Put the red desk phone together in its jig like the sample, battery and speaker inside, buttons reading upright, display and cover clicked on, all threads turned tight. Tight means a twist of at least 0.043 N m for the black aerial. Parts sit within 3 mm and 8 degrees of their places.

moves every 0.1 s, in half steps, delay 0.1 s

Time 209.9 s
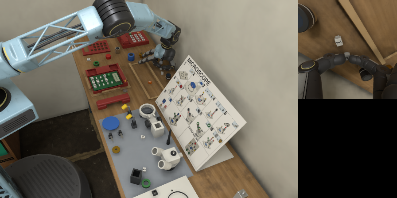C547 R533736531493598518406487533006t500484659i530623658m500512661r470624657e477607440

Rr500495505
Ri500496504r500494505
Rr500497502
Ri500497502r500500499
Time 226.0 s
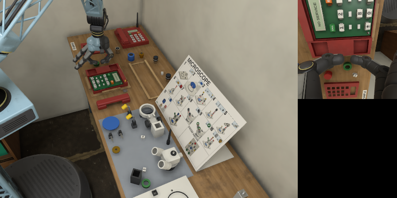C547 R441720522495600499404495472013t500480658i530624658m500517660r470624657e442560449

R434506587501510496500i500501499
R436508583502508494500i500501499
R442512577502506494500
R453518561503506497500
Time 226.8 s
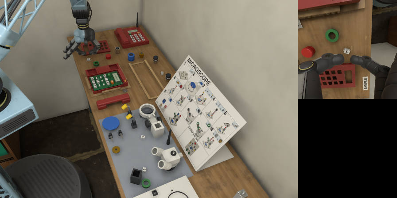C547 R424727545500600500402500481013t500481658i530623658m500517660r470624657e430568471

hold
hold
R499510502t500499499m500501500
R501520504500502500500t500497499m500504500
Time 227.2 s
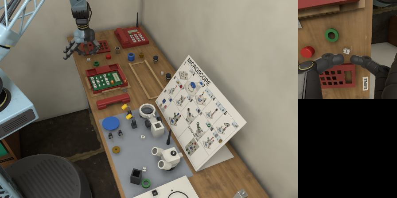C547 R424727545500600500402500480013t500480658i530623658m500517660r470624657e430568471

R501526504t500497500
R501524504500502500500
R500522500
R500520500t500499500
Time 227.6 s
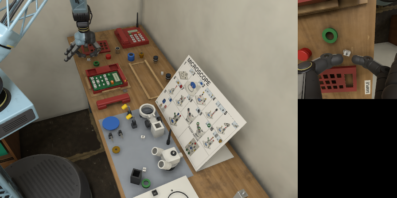C547 R424733546500600500402500482019t500478658i530623658m500520660r470624657e431572474

R500516500
R500514500
R500510500
hold
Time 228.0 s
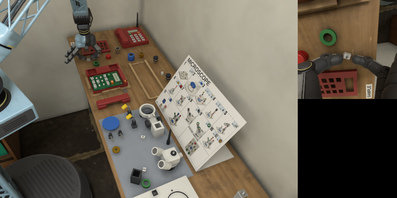C547 R424736546500600500402500482020t500478658i530623658m500521660r470624657e431573476

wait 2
Rt500504500m500497500
Rt500505500m500495500
Rm500495500
Rt500504500m500495500
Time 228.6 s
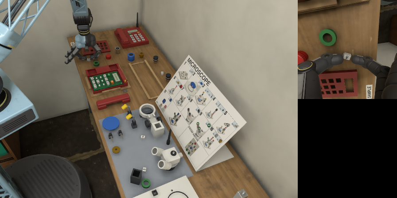C547 R424736546500600500402500482014t500481658i530623658m500518660r470624657e431573476

Rt500503500m500495500
Rt500503500m500495500
Rt500499499i500500499m500498498r500498502
Ri500498501m500498498r500495504
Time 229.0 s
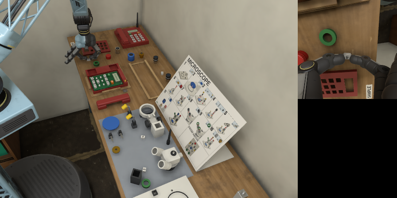C547 R424735546500600500402500482009t500482659i530623658m500515661r470624657e431573476

Ri500498502r500494505
Rt500502499m500498499r500494505
Ri500502498
Ri500501499r500497502
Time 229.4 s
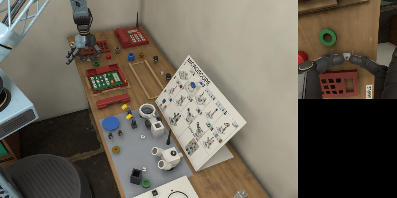C547 R424736546500600500402500482010t500481658i530619662m500514660r470618662e431573476

hold
R501486496500502500500i500501499m500497499r500498502
R504462493500506500500i500501499r500497502
R514446473500524500500r500496503
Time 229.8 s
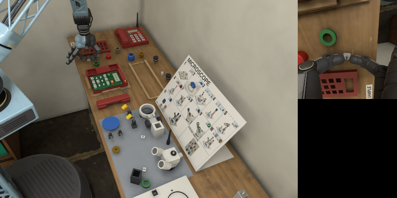C547 R424734546500600500402500483010t500482658i530616664m500515660r470616664e430571474

R529450444499548502500i500501499r500497502
R544462423499564504500r500498502
R548472414501572504500
R549478412501574504500
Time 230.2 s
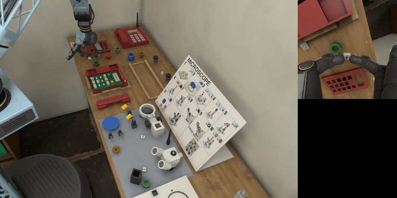C547 R430724534498600501402498519010t500482658i530614666m500514660r470613667e429560463

R547478414499574504500r500501499
R547478414499574502500r500503498
R547478414501574502500
R545488418501570502500r500501499
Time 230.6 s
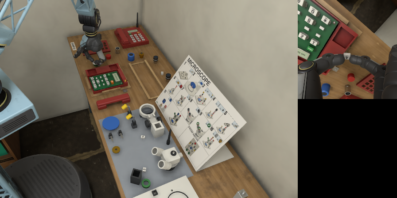C547 R440720516498600503426496567010t500482658i530613667m500514660r470614666e427551452

R543506425501562502500r500502498
R529524446499548502500
R516534467500528500500r500499501
R509532484500512500500r500496503
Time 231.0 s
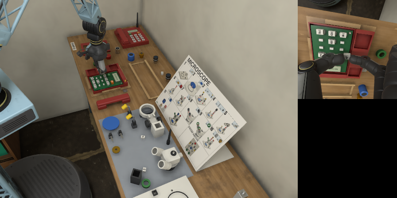C547 R448722502497600505459494591010t500482658i530613667m500514660r470616664e428550449

R504516495500504500500r500496502
Rr500500499
Rr500499500
hold
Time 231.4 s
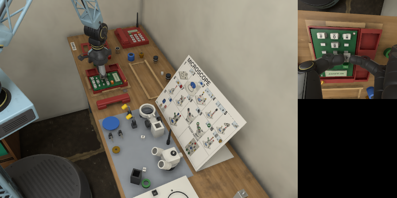C547 R448725501498600506462494592010t500482658i530613667m500514660r470612666e429551450

R501504498i500503498m500496498r500497502
R499508498t500503499r500497502
R499510498i500502498
R500510500r500498502
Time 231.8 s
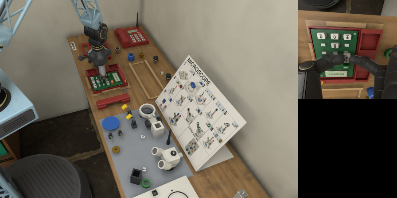C547 R448726500498600506462494592010t500482658i530615665m500514660r470610668e430552451

R500508500
R500508500i500496502
R498508499i500495504
R500510500i500494504
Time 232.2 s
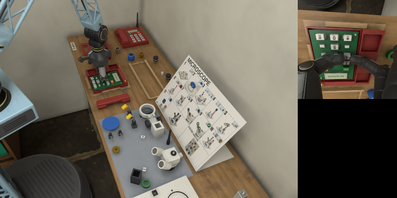C547 R448728500498600506462494592010t500482658i530613666m500514660r470609669e431553452

R500508500
R500504500i500499500
Ri500499500
hold
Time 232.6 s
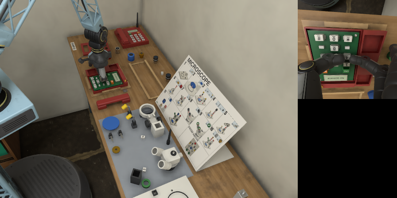C547 R448729500498600506462494592010t500482658i530609669m500514660r470608669e431554452

hold
Rt500501499m500498499
Rt500501500i500501500m500499500
Rt500499500m500501500
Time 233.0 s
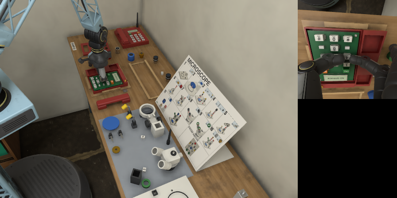C547 R448729500498600506462494592010t500482658i530608669m500515660r470608669e431554453

hold
Rt500498500m500502500
Rt500497500i500506496m500504500r500507495
Rt500498500i500511492r500511492
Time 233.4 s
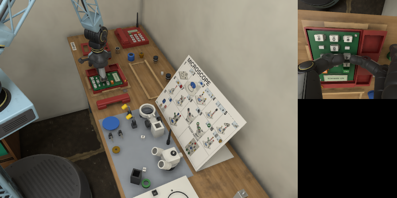C547 R448729500498600506462494592013t500480658i530610669m500516660r470609669e431554453

Ri500512491r500513490
R501490498i500510492r500510492
R502466494498502499500
R504446478496508499500i500504497r500504497
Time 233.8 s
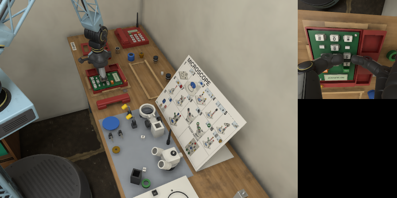C547 R449726500498600505463494593016t500479658i530622659m500519660r470622659e430552451

R512440445492520500500
R521446416487532500500i500501499
R525454401485538500500
R526458399485540502500i500502498r500501499
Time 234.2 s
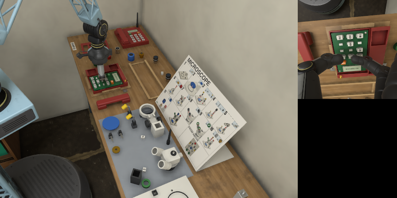C547 R452715485499600499482501598017t500479658i530623659m500519660r470623658e422542441

R526458397483540501500
R526458397482540503500
R525458397484540506500r500502498
R526460397484540506500
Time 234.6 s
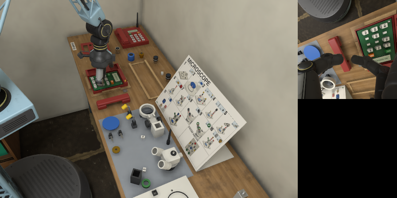C547 R457706463495599489511512599017t500479658i530623659m500519660r470623658e418536432

R529460396484540506500
R528460398483538507500
R528458398485540508500
R529462396486540511500
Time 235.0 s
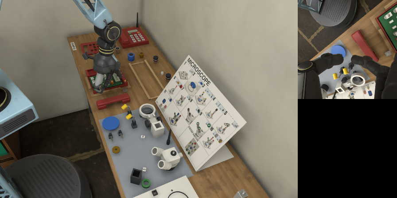C547 R463697441486597482537523590017t500479658i530623659m500519660r470623659e416533424

R530468394486540511500
R532474393486540512500
R530480392488542513500
R531488390488542513500
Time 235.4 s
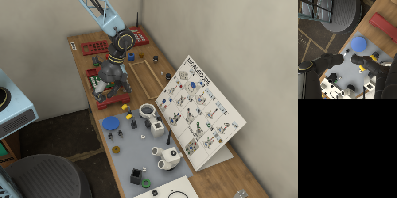C547 R469691418472594480560533573017t500479658i530623659m500519660r470623659e420533417

R531494388490542514500
R531498388492542514500
R529498388491542516500
R530498386493542517500
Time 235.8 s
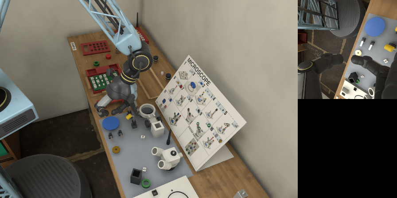C547 R474690395456589486575545549017t500479658i530623659m500519660r470623659e431538410

R531498388494542515500
R530508392495540515500
R526534406498534514500
R520562427499526510500
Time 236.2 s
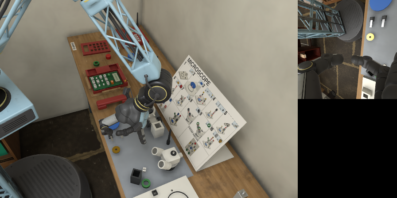C547 R480692372444583498580554525017t500479658i530623659m500519660r470623659e446548401

R510580461498514506500
R501580490
R499566502
R499544502
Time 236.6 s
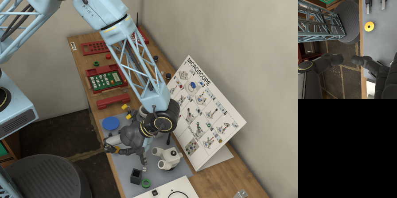C547 R481708367441581501580557520017t500479658i530623659m500519660r470623659e458559398

R499520502
R499506502
hold
hold
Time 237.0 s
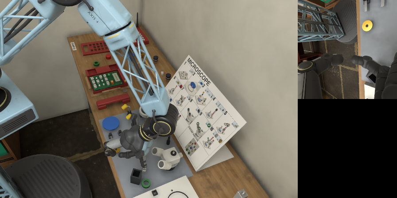C547 R481711367442581501580557520017t500479658i530623659m500519660r470623659e459561398

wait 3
R500502500
R502506501
R502510501
R502512501
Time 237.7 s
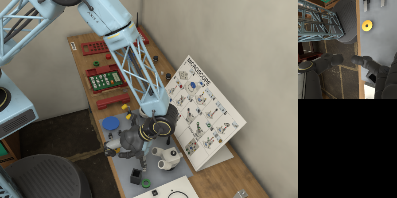C547 R481712368442582501580557520017t500479658i530623659m500519660r470623659e460561398

R500512500
R500512500
R500512500
R500512500
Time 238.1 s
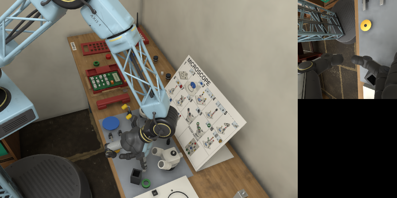C547 R482714368442581501580557520017t500479658i530623659m500519660r470623659e461563397

R500510500
R500510500
R500512500
R500510500r500502498
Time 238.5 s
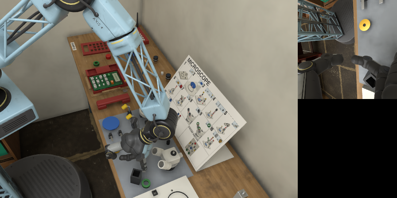C547 R482717368442582501580557520017t500479658i530623659m500519660r470623659e462564397

R498498499
R498496499r500502497
Rr500503497
Rr500503497
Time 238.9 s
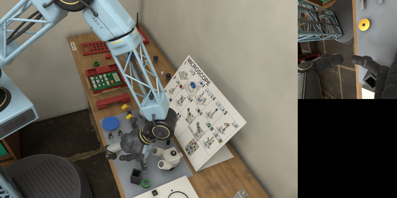C547 R482717368443582501580556520017t500479658i530623659m500519660r470622660e462564397

Rr500504496
hold
Rr500505495
R498504499
Rr500505494
R494506500r500505494
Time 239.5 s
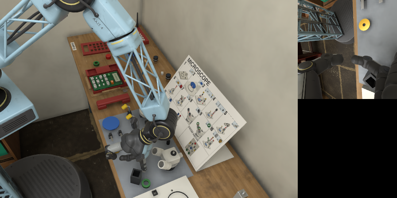C547 R482717367443582501580556520017t500479658i530623659m500519660r470622659e462564397

R487504502r500506494
R479502502r500505494
R474502503r500505494
R470502502r500501497
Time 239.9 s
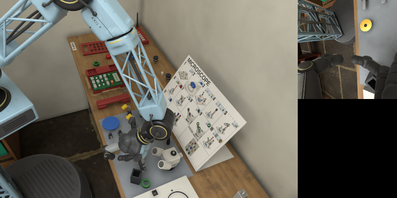C547 R479717368443582501581555520017t500479658i530623659m500519660r470624657e461562397

R470502502r500501497
R468502503r500501497
R470502504r500502495
R468504503r500504494
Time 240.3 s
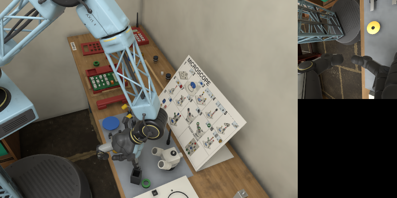C547 R473717368443582501581555520017t500479658i530623659m500519660r470623658e459560398

R470502504r500505493
R468502503r500506492
R470502504r500506491
R470504502r500507490
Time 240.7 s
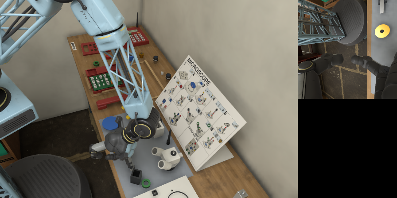C547 R466717369443583501581555520017t500479658i530623659m500519660r470626656e457558398

R474502503r500507490
R479502502r500508489
R485502502r500507490
Rr500506491
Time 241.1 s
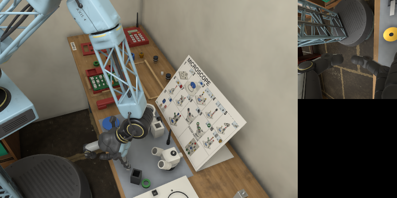C547 R462718369443582501581555520017t500479658i530623659m500519660r470631650e456557398

Rr500505492
Rr500504493
Rr500503494
Rr500502495
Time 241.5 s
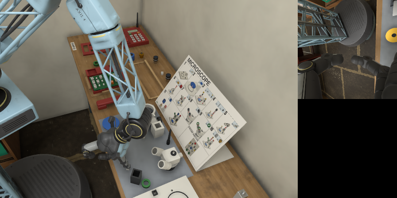C547 R461718369443582501581556520017t500479658i530623659m500519660r470633648e456557398

Rr500502495
R500492500500500500500t500499500m500501500r500502496
R500468500499500502500r500501496
R502444501500506500500r500498500
R511430499500526494500r500495505
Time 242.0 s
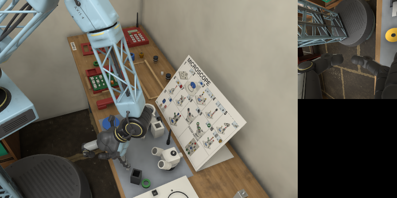C547 R461713369443582501581556520018t500478658i530623659m500520660r470631650e452553398

R520434496499546489500r500495505
R529458494496562484500r500497503
R535486496495570482500
R535508496493572481500r500503497
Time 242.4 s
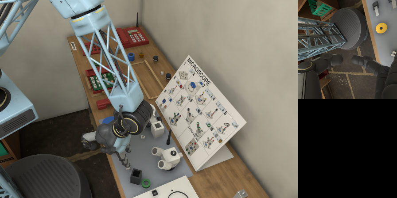C547 R466702369454587517587548488018t500478658i530623659m500520660r470623659e442545392

R533518495489572482500r500503497
R534524498486572483500
R534524500486572485500
R534524500483572489500
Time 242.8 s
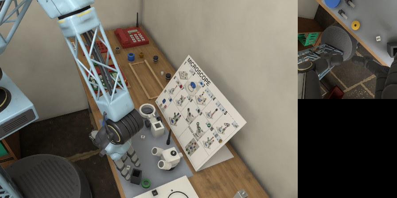C547 R474706368478594527574535442018t500478658i530623659m500520660r470622659e440544390

R534526500480572490500
R535524502479572492500
R535526502479572494500
R535534502478572498500
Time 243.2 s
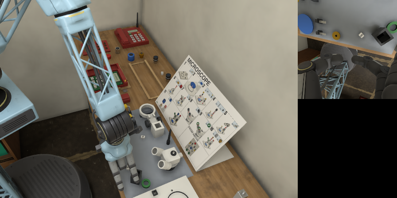C547 R482711368496598520535520409018t500478658i530623659m500520660r470622659e441544396

R535542502479570502500
R533552501480564503500
R530556503484554504500
R522548502488542505500
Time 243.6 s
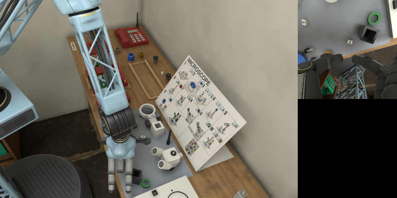C547 R489721368502600506487506401018t500478658i530623659m500520660r470622659e450552408

R516532501491528503500
R506514500494514500500
R500504500498504499500
hold
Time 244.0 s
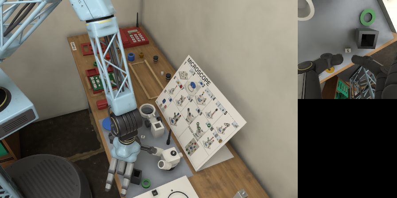C547 R492727368500600501469501405018t500478658i530623659m500520660r470622659e454557414

hold
R501508498500500500500
R501518496500502500500
R501524496500504500500
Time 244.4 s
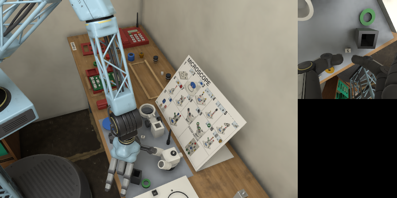C547 R492728368500600501469501405018t500478658i530623659m500520660r470622659e455558413

R501522498500504500500
R501520498
R502518499
R500518500
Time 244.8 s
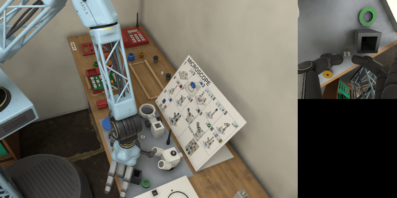C547 R492733367500600501467501406018t500478658i530623659m500520660r470622659e458561411

R500514500
R500508500
hold
hold
